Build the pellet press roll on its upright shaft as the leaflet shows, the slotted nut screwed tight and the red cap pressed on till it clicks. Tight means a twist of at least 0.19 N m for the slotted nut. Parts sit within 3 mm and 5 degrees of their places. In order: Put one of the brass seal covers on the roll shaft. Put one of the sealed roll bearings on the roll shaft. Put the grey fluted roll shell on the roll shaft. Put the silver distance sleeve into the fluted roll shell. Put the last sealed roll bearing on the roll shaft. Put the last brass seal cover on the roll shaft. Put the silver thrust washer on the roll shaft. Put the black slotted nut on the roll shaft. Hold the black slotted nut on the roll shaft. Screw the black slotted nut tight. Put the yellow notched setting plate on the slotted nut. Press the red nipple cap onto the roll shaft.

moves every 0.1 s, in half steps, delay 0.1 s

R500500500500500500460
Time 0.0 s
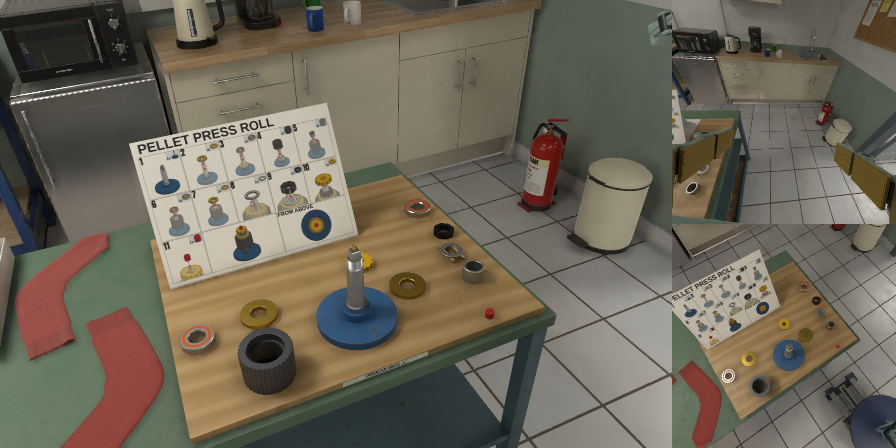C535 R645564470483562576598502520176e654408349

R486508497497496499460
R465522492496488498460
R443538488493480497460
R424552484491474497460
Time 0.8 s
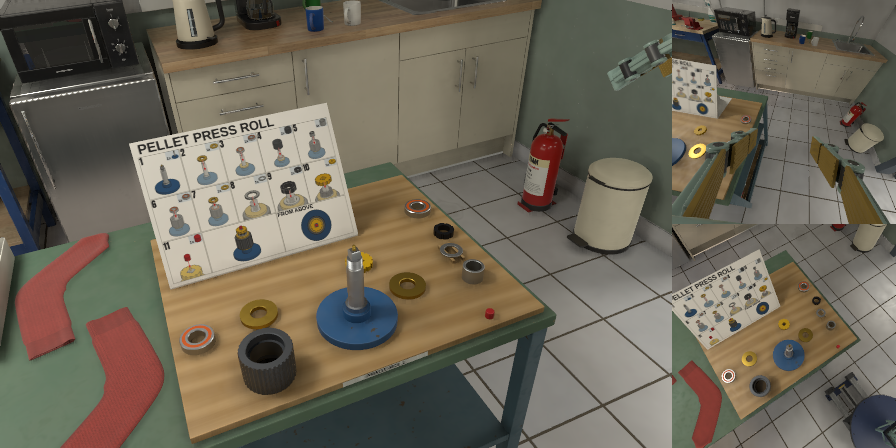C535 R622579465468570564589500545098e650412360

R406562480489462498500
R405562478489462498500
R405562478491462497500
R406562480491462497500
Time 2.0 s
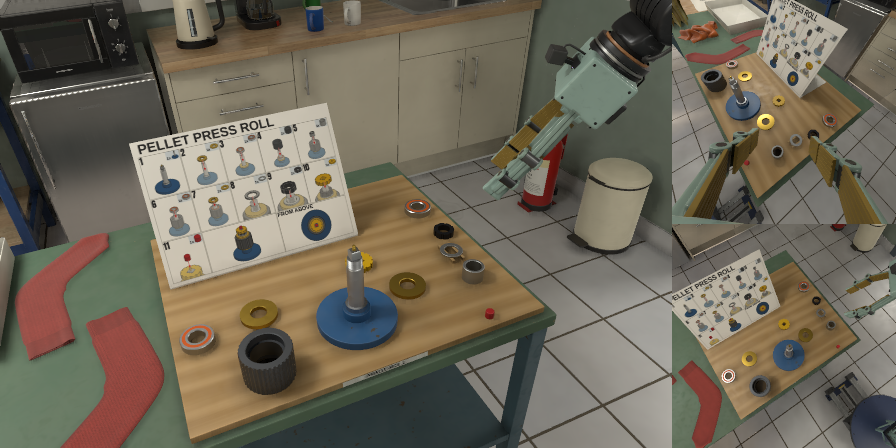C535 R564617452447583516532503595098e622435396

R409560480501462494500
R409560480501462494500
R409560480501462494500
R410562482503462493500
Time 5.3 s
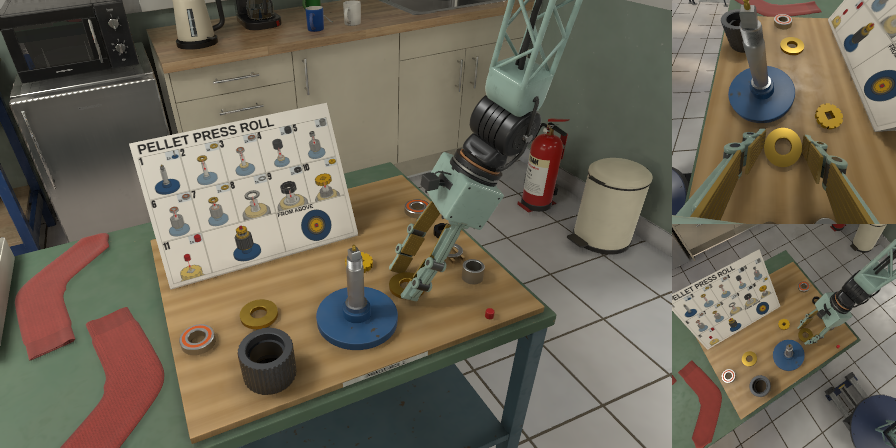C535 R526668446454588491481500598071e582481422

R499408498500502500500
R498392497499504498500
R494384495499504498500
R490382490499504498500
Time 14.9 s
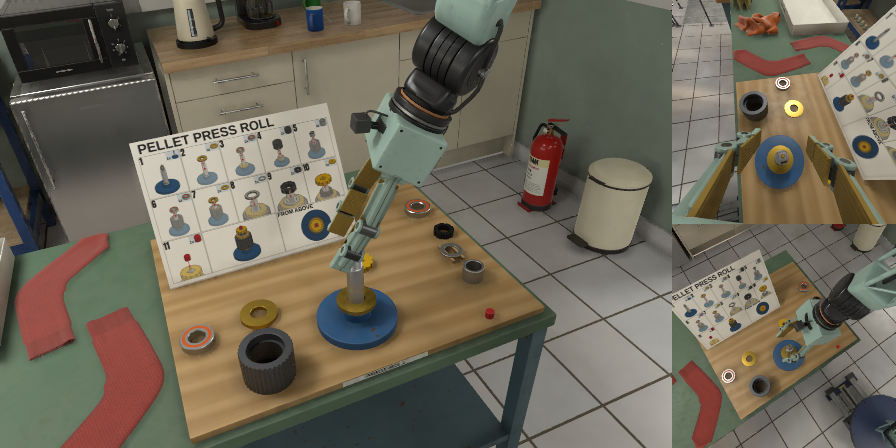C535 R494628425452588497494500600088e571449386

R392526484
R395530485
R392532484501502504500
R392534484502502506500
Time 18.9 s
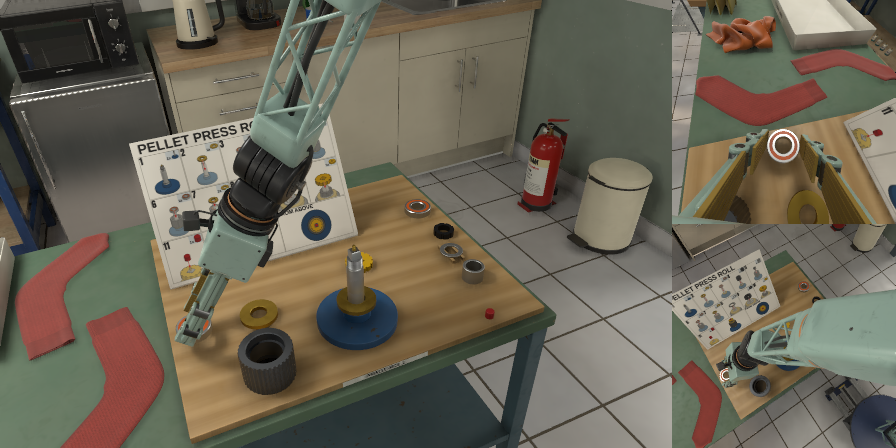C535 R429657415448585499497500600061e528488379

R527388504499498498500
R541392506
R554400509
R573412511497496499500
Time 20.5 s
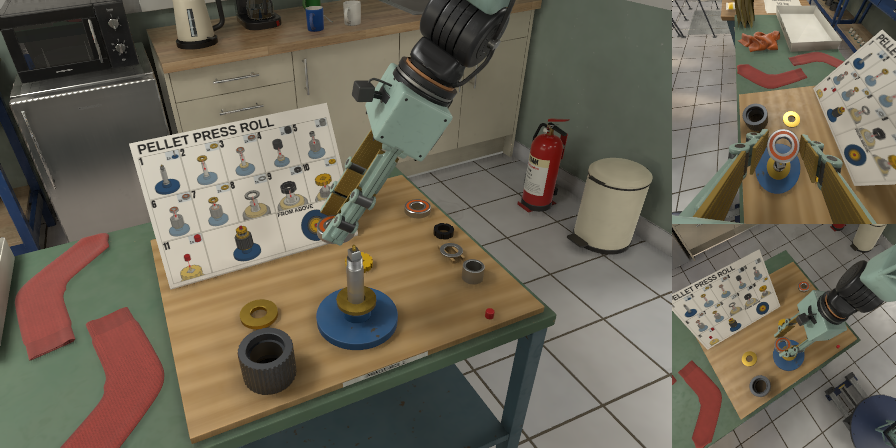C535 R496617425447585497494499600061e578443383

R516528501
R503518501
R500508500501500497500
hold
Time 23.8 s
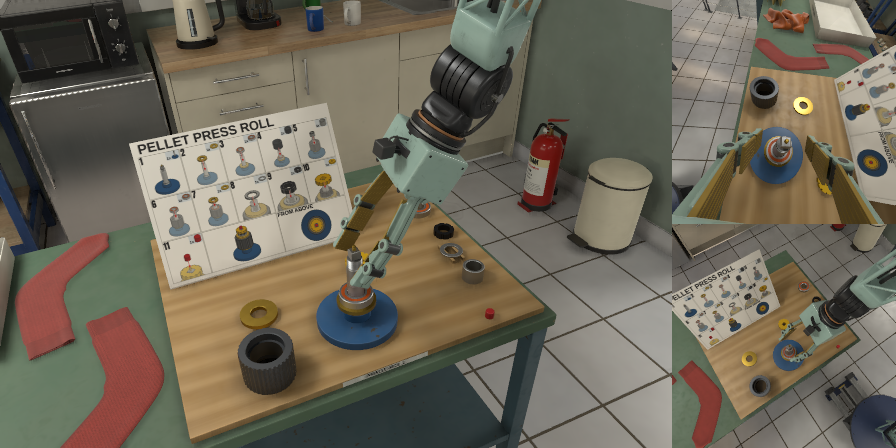C535 R501636425450586491466490593084e573455395

R452456462525424490500
R437486451525420487500
R435508448526420485500
R435522448525422483500
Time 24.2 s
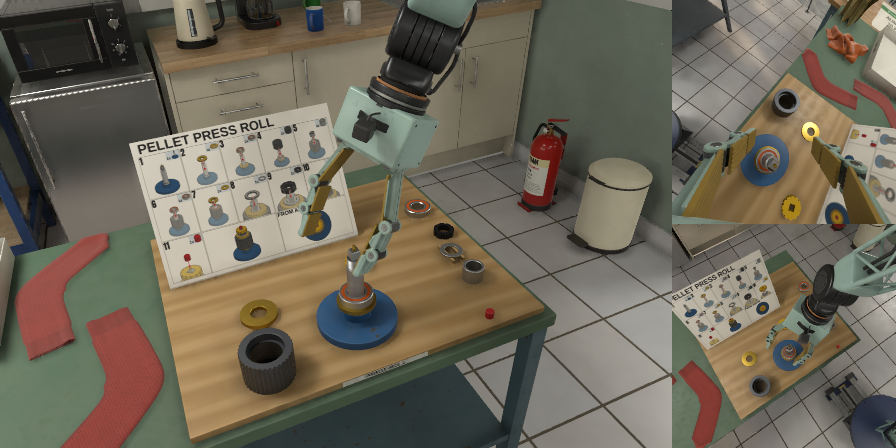C535 R492626418462591483422479559114e568451385

R434524450526424482500
R438526453530424480500
R438526453531426478500
R437530451530434480500
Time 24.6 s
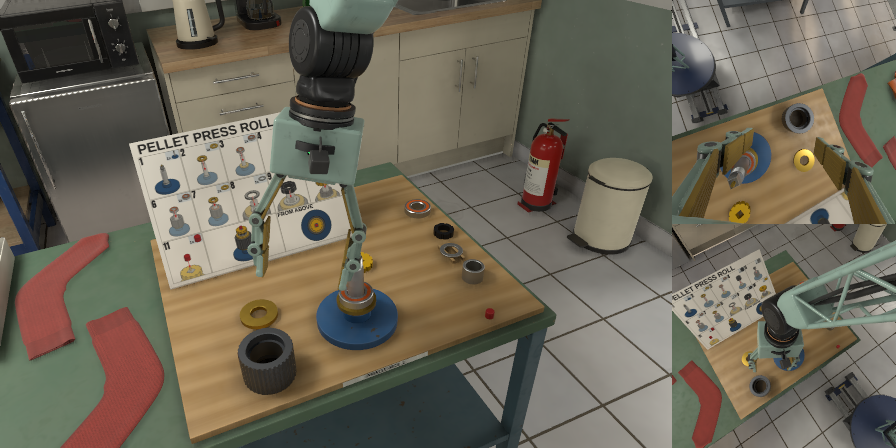C535 R479631408485598485401485504116e551457374

R438538453528446484500
R447546459518466490500
R459548465
R478542481503498501500
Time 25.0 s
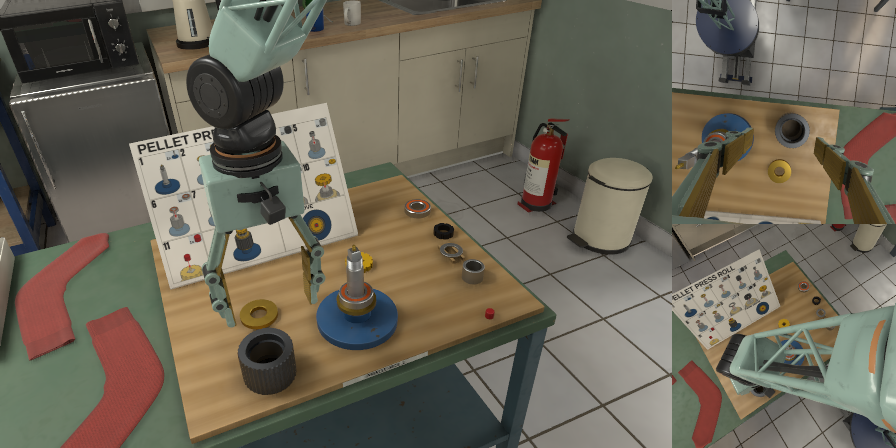C535 R466638398500600499407500463116e534465362

R492532491
R501520497
hold
R500504500
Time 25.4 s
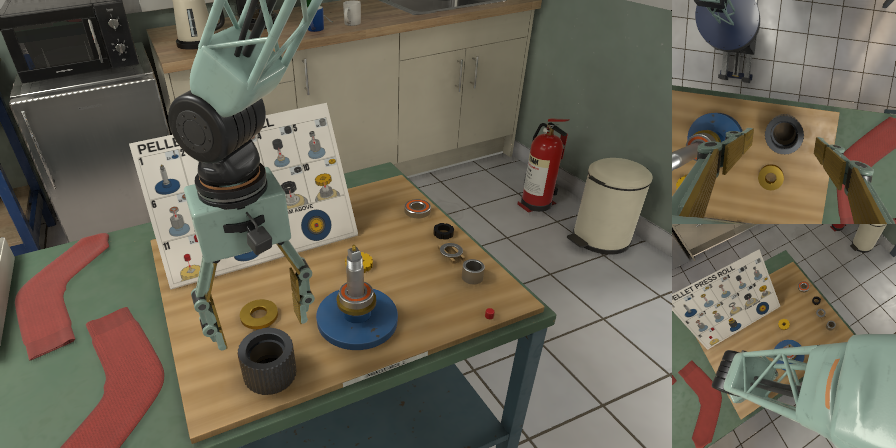C535 R463645396501600500407501462116e529470360

hold
hold
hold
R500520500
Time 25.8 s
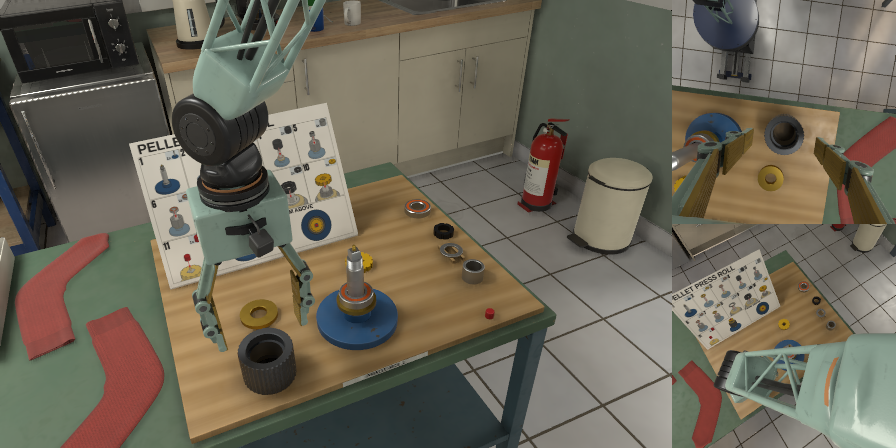C535 R463646396500600500407500463116e529470361

R500544500
R500564500
R499564498
R499562498
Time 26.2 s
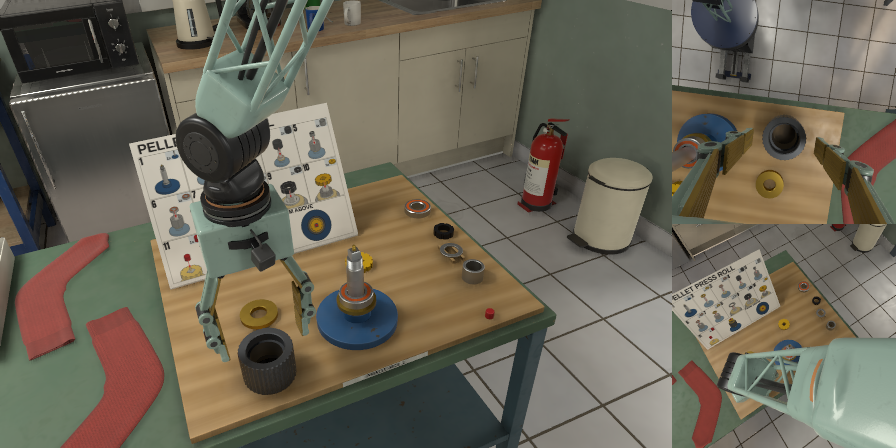C535 R463653396501600500407501463116e526475362

R500560500
R500546500
R500530500501500502460
R500514500501500502460
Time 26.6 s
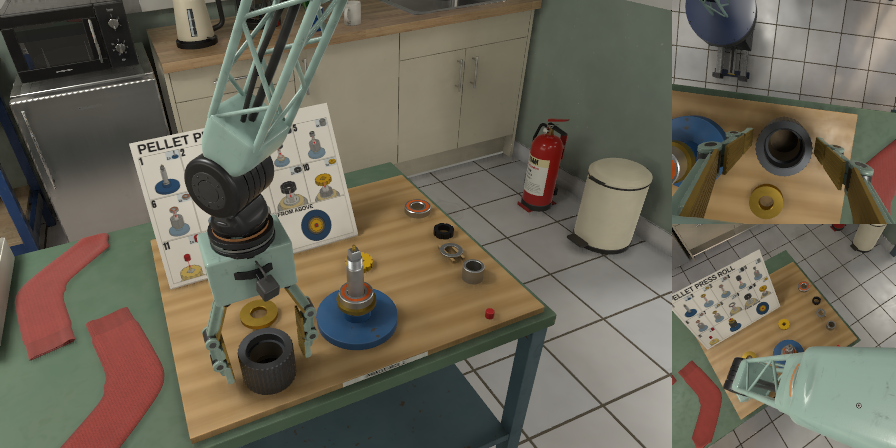C535 R463666396501600500407501463116e522484365

R500506500501500502460
R500502500501500502460
R500500500500500500460
R500500500500500500490
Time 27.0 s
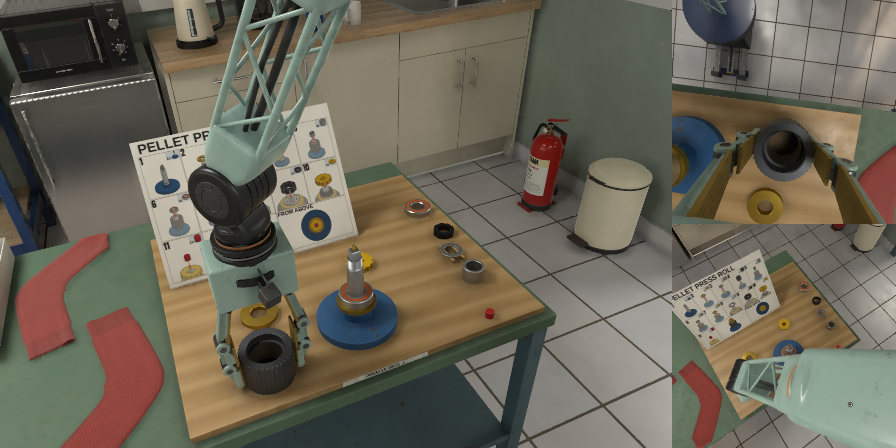C535 R463668396500600500407500463089e521485365

R500500500500500500490
R500500500500500500490
hold
hold
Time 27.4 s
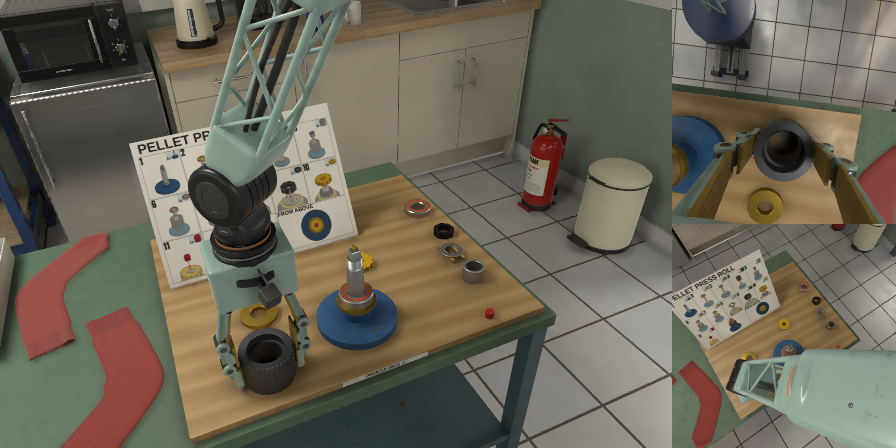C535 R463668396500600500407500463089e521485365

hold
R500500500500500500510
R500500500500500500506
hold
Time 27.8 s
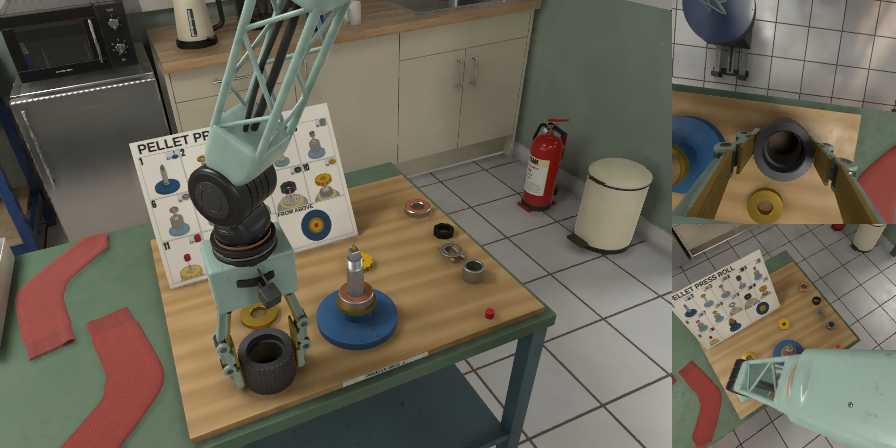C535 R463668396500600500407500463089e521485365

hold
R500500500500488500500
R500500500500468500500
R500500500500464500460
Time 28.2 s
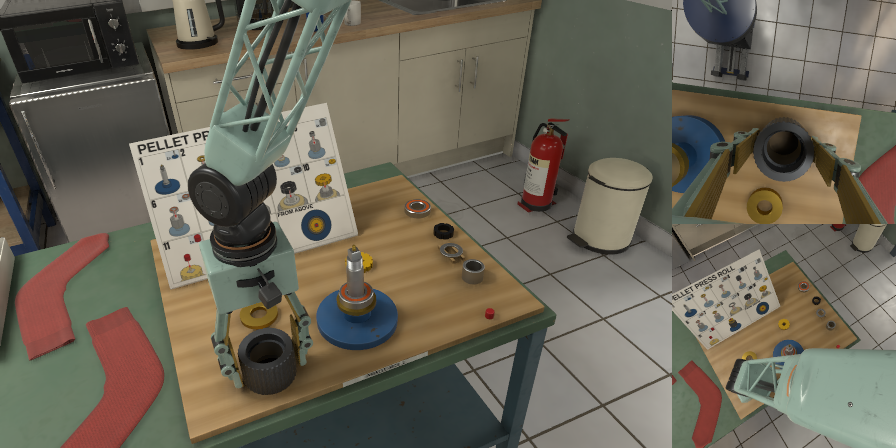C535 R463668396500600500408500460096e521485365

R500500500500478500460
R500500500500494500460
R500500500500500500490
R500496500500500500490
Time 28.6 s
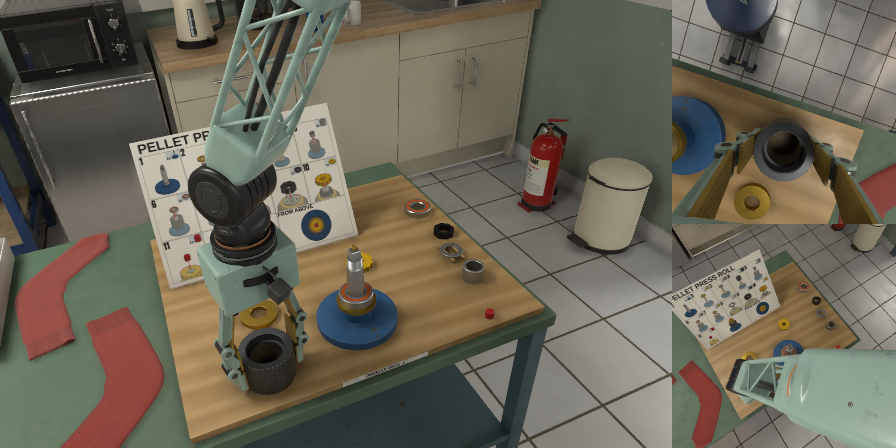C535 R463668396500600500416500445088e521485365

R500486500500500500490
R500478500
R500470500
R501468502498500504500
R502472503492500510500
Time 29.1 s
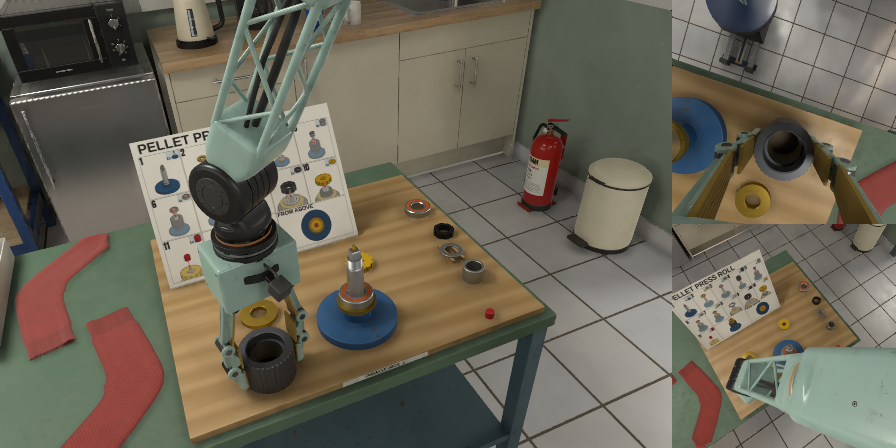C535 R463666396500600500416500445088e522484365

R509476506488500518500
R510476508486500522500
R514472510484500523500
R515470511483500521500
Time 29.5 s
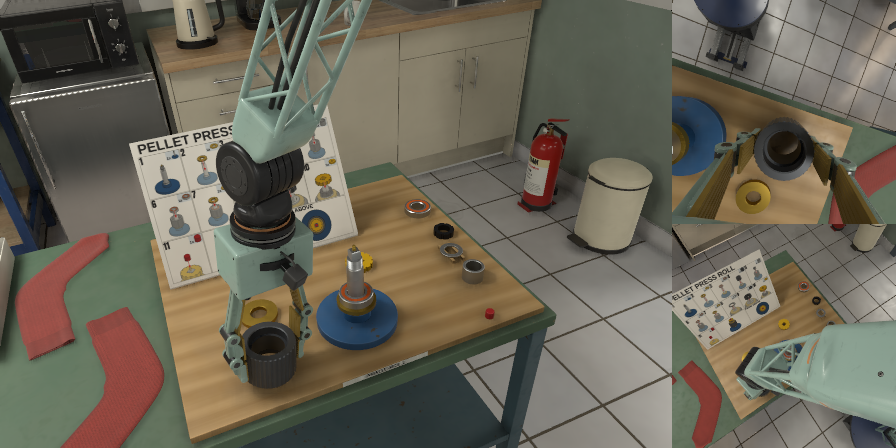C535 R464663396489599494417487445088e528479369

R515470511483500521500
R512472511485500520500
R511474509487502516500
R507478507491500511500
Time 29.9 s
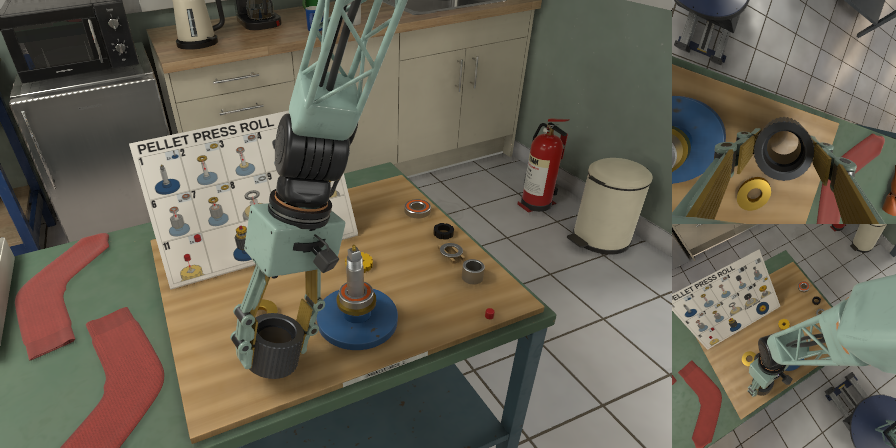C535 R467659398473595483421469448088e536476378

R503480505496500505500
hold
hold
hold
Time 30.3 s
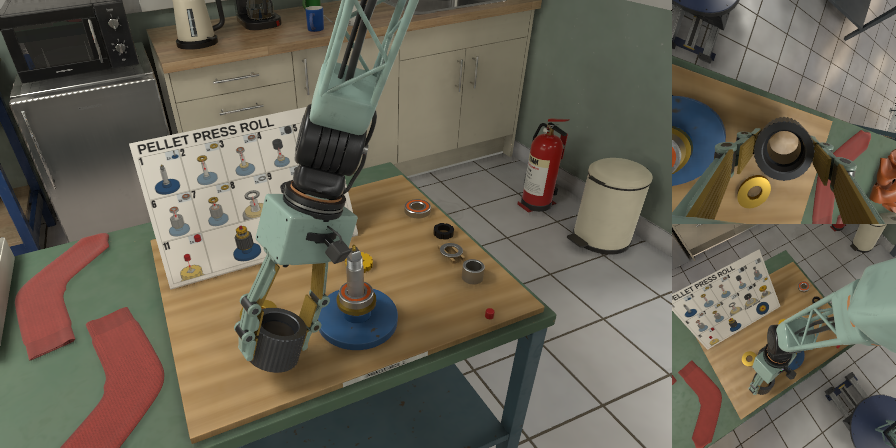C535 R467658399469593479422463449088e539475382

hold
hold
R503476501
R503460501
R503438501500502500500
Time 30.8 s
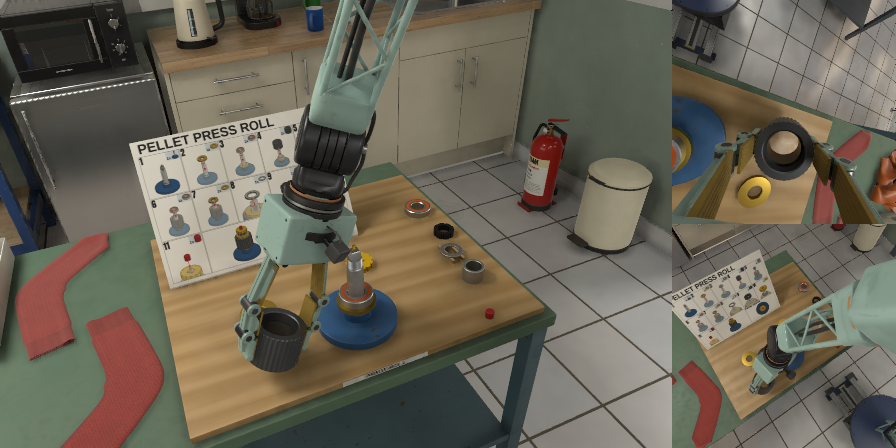C535 R467657399469593479422463449088e539475381

R504416502500504500500
R508398504500510500500
R513386508500514500500
R519384516498516501500
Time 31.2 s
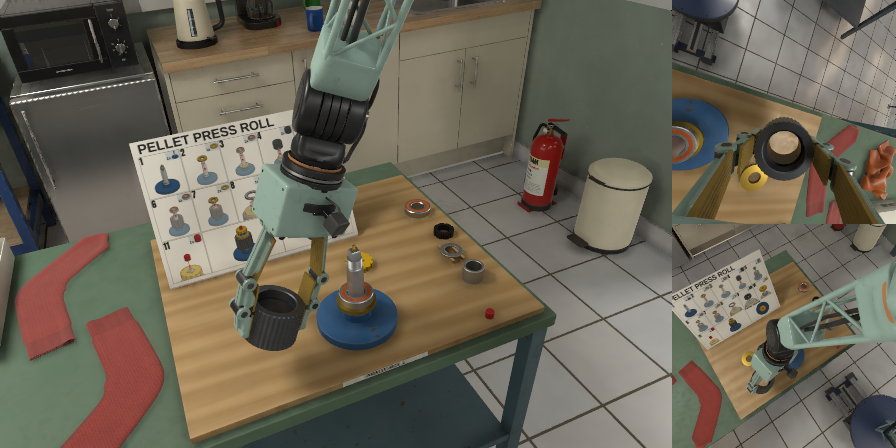C535 R468643399468593481420463452088e545464377

R528386522498516501500
R544396535498516501500
R555416545500516500500
R565444552500514500500
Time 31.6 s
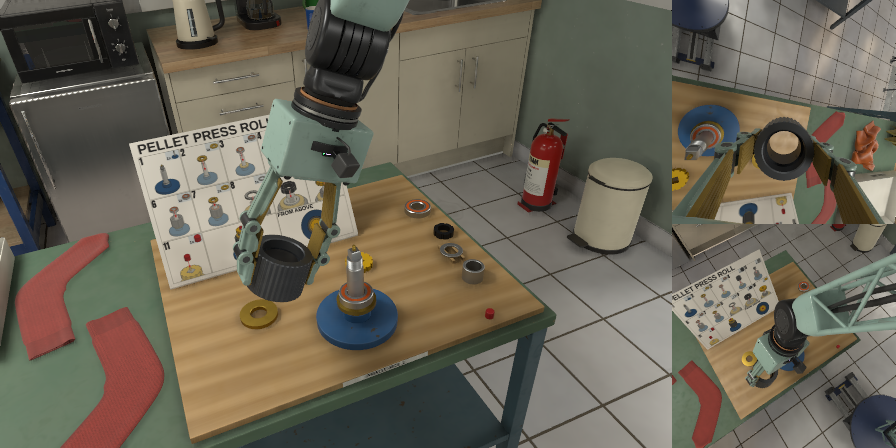C535 R474621404466593485415463462088e558448371

R570468556500514500500
R573484557499514498500
R573492557499514498500
R568496553499512498500
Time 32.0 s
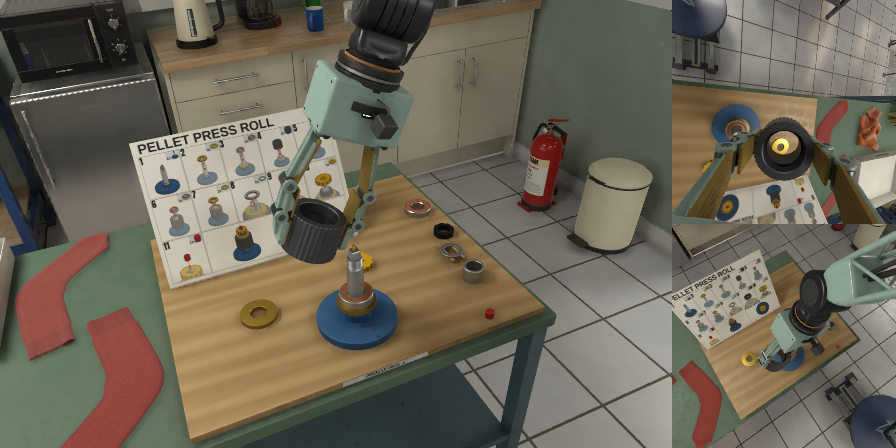C535 R487614415464593489412462471088e569442374

R562504547500512500500
R547516536502508499500
R530530523
R516550509
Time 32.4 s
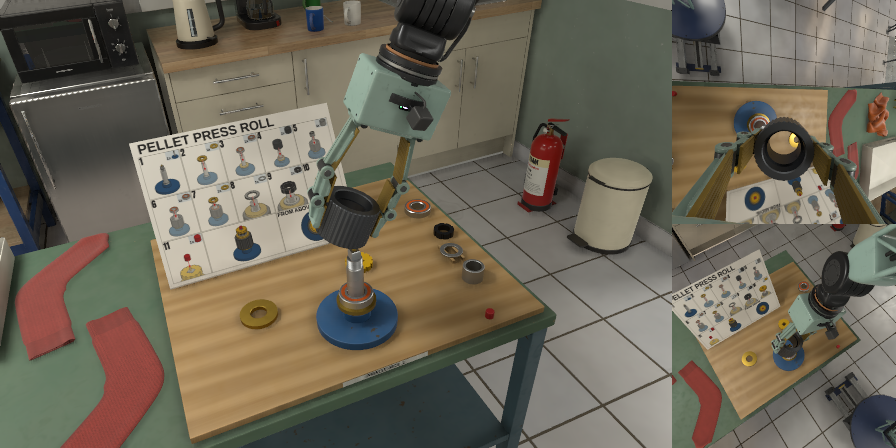C535 R499617424462592491410461479088e576442381

R507562503
R502564499
R502558499
R503548498
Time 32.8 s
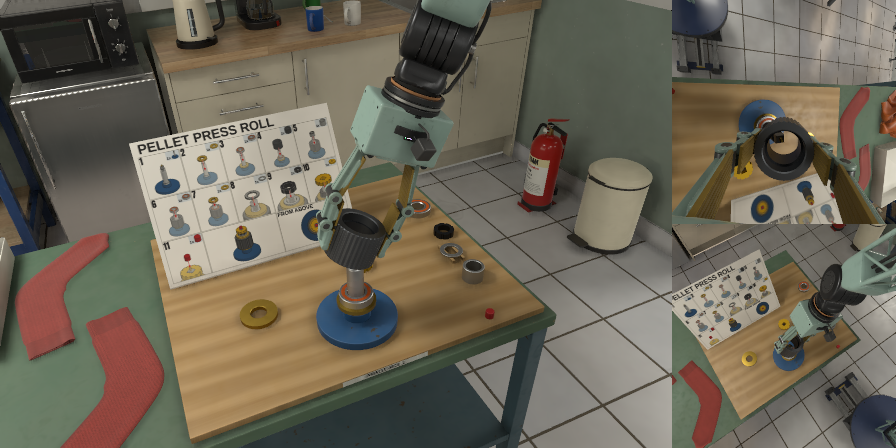C535 R501630426463593491410462479088e571450387

R503538498
R503524498
R503510501
R503500501
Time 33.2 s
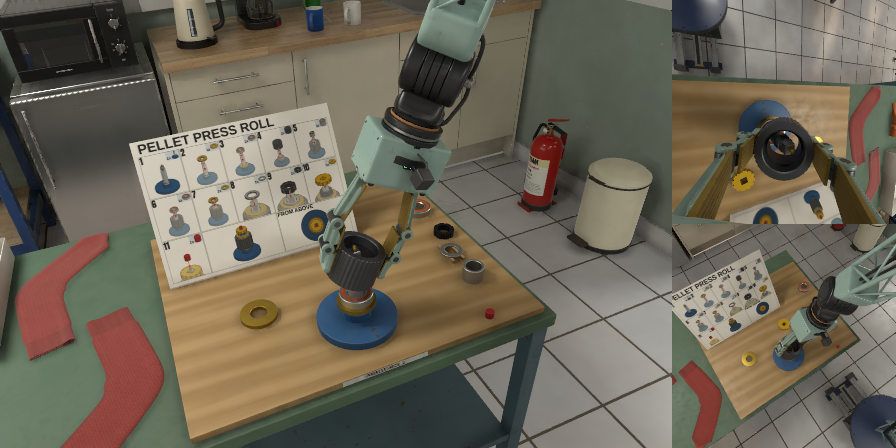C535 R501640426463593492410462479088e567457392

R503496501
hold
hold
hold
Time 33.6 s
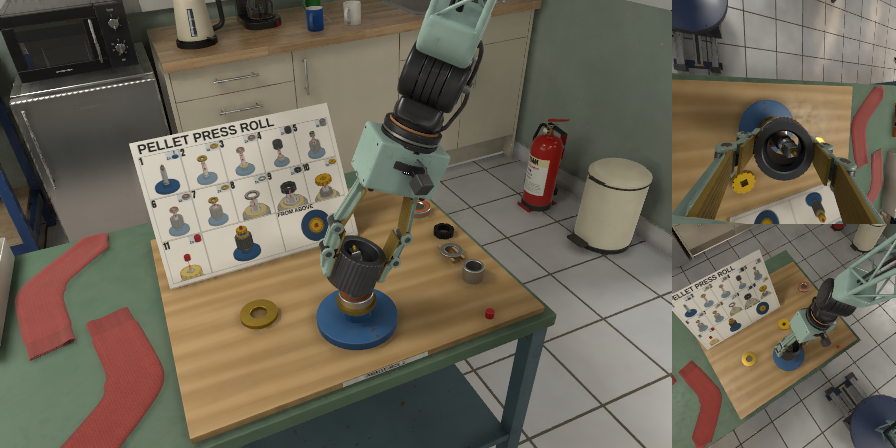C535 R501643426464593492410463479088e566458393

hold
hold
R502494499502500492500
R501500497503500483500
R498504497505500479500
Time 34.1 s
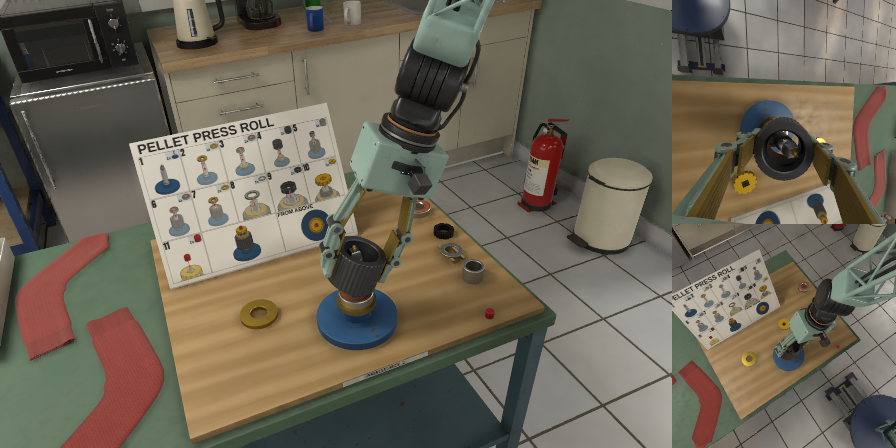C535 R501643426467594492408466479088e566458392

R499504498506500481500
R499502498506500481500
R497504499508500480500
R497504499509500477500
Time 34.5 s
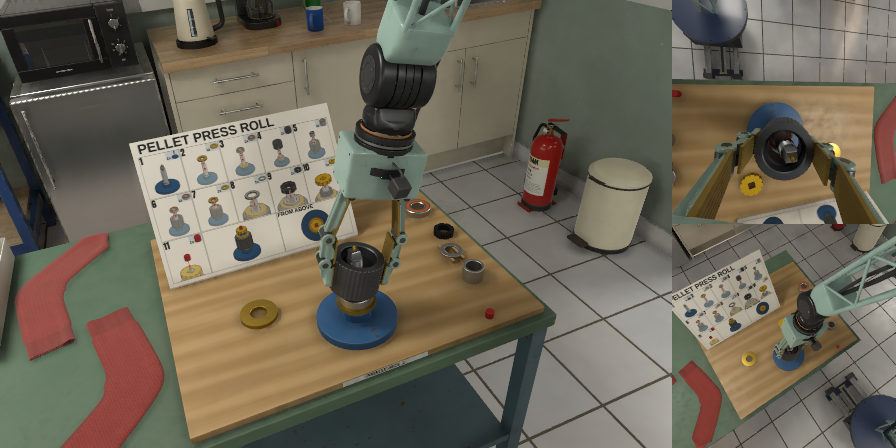C535 R501646425482598495404481478088e559460388

R497504499509500477500
R497502499507500478500
R497502499507500485500
R500502500
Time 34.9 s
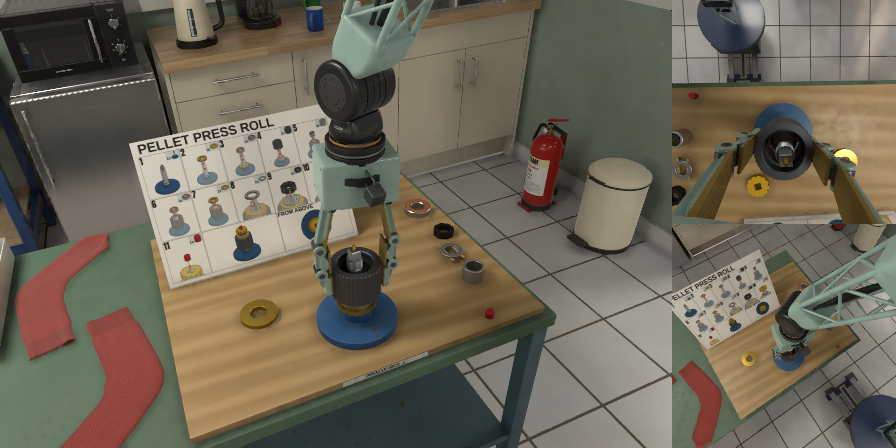C535 R501649425499600499403498477088e551464384

R502502499
R502502499
R500504500
R500502500499500498500
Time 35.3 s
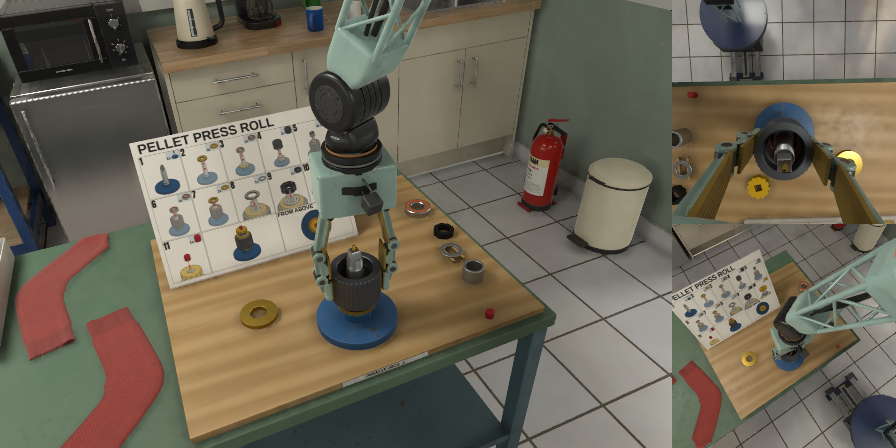C535 R501651425499600500403500477088e549466384

R500508500499500498524
R502504499
hold
R501500497
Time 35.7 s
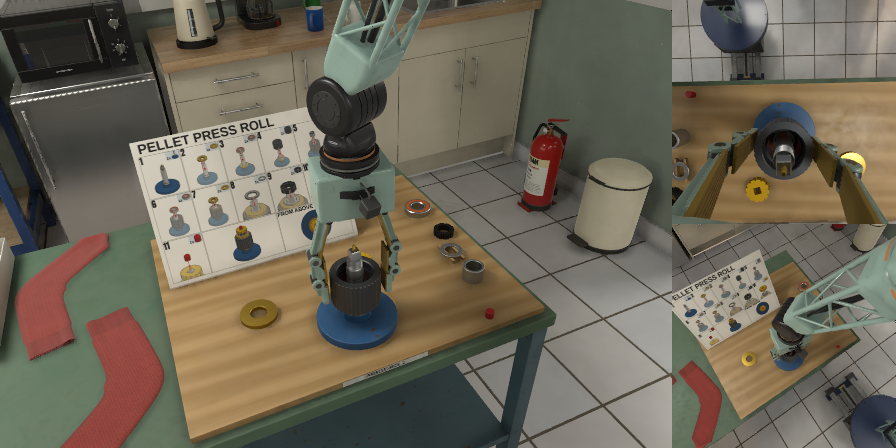C535 R501653426500600500403500477107e548468385

hold
hold
hold
hold
R500476500
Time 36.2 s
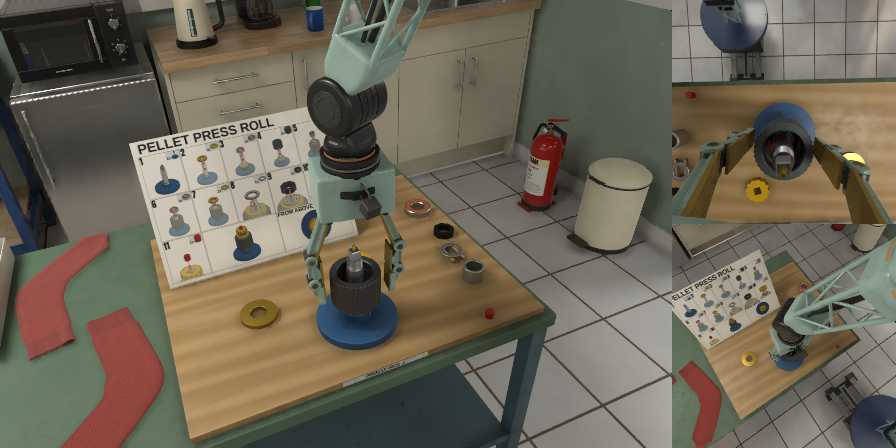C535 R501653425500600500403500477112e548468385

R500450500499506503500
R500426500492528513500
R501424502484552523500
R506422505480564528500
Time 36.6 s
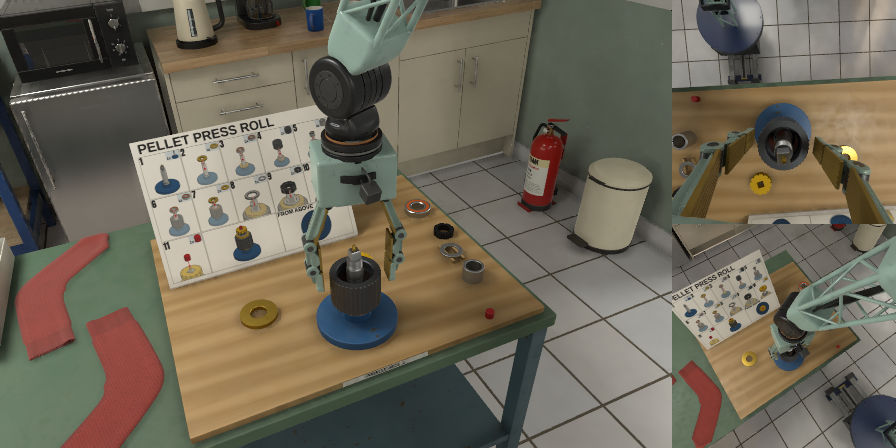C535 R500644425497600499401497485112e552462383

R513422505479568529460
R526430513478570528460
R545442523477572526460
R559466530475574524467
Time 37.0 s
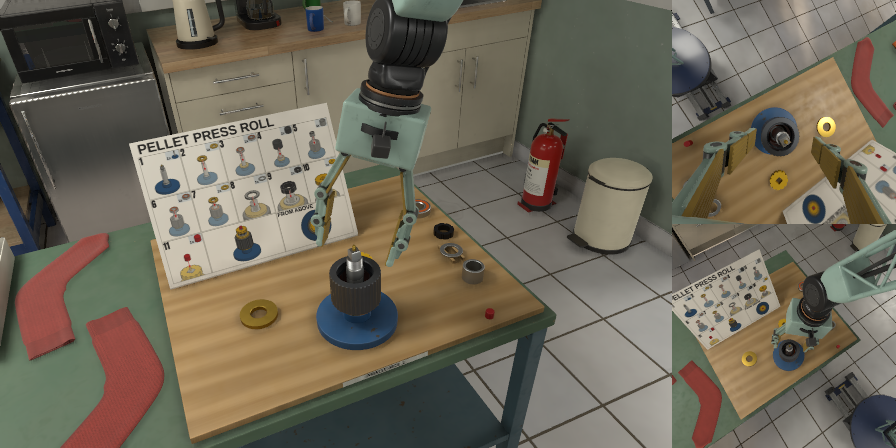C535 R503629426475597493408479534100e569449384

R569488533475574520500
R574504537475574517500
R573510535477574513500
R574512534481572511500
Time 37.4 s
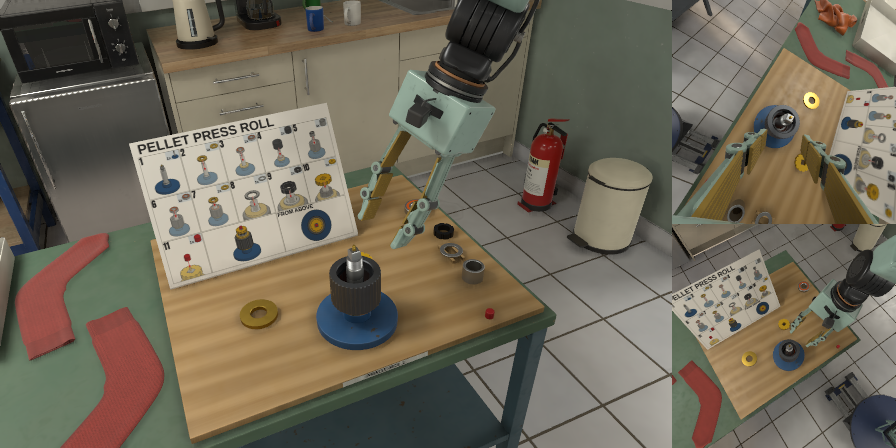C535 R516625433458591496443477579068e584444390

R571512533481572508500
R574514534483572507500
R573514532486570505500
R572518531487568502500
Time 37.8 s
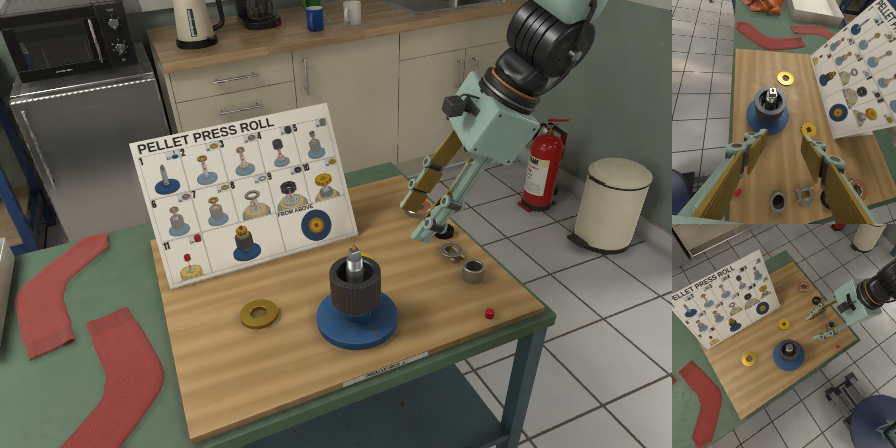C535 R532627440452587507493488599068e594444395

R570520532488568501500
R570526532489566498500
R568534531491562497500
R565550531493542497500
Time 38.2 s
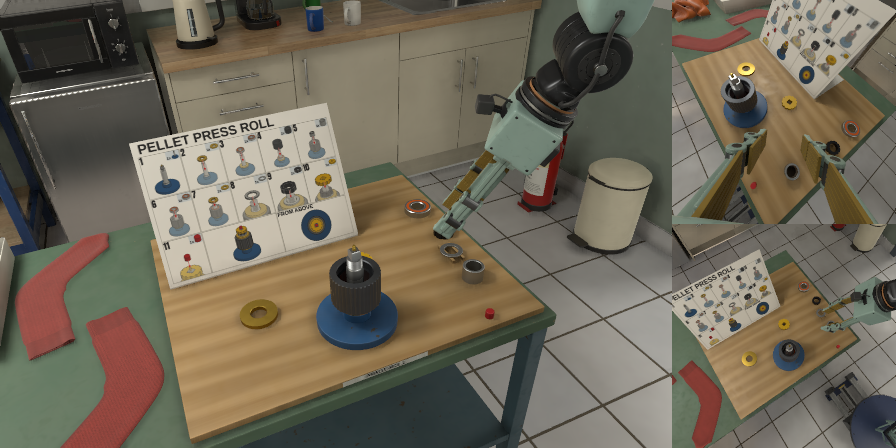C535 R547631446457588521541498591067e598444398

R559564525498518497500
R540570519
R518566509
R504550502
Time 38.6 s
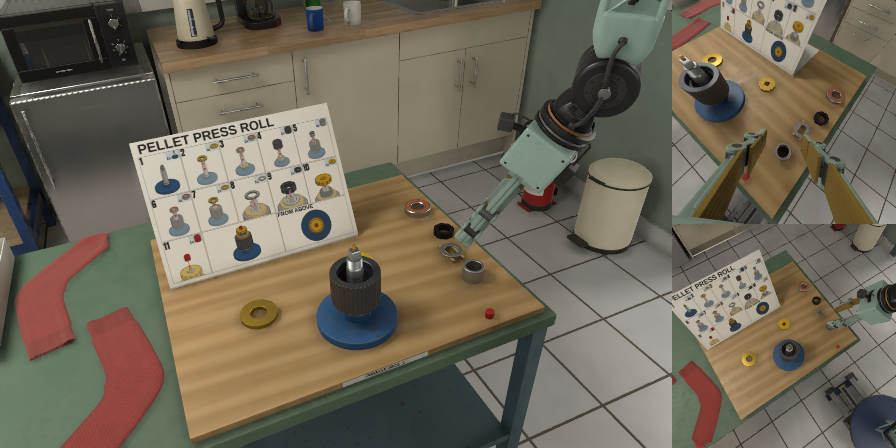C535 R559644451461589525557501582068e600453409

R501532502
R500516500
hold
R500502500
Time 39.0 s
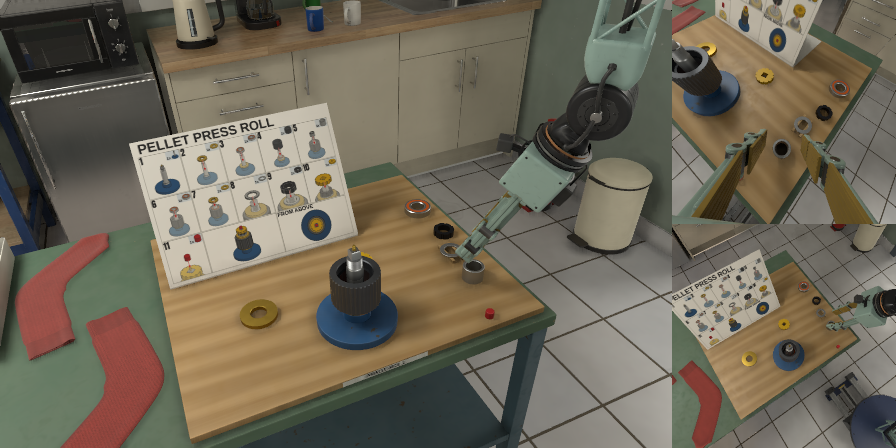C535 R559651452462589526557500582068e598460414

R499500498
hold
hold
R497516499
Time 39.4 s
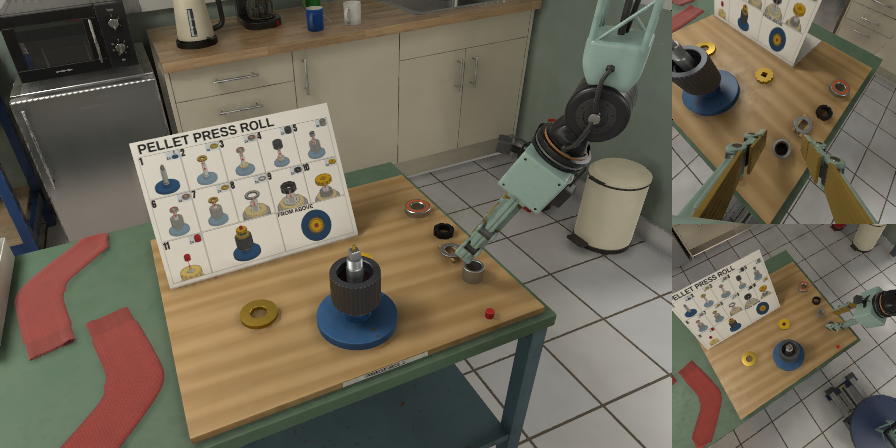C535 R559652452462589526557500582068e598460414

R497532499
R497542499
R500536500
R500528500
